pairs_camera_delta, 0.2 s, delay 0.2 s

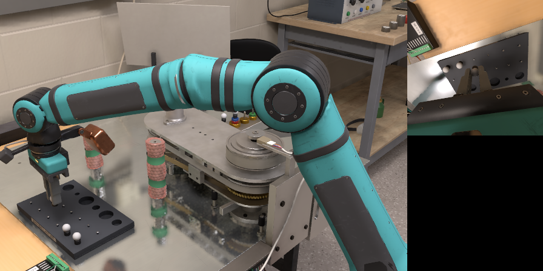R -355 145 1121, 0 90 44, -65 -34 68, 17. Base. Camera 730, 0 -90 -45

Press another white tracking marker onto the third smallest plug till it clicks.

position x=+17 y=-111 z=+18 grip=-17 | base forward=+0 left=+0 turn_left=+0.0
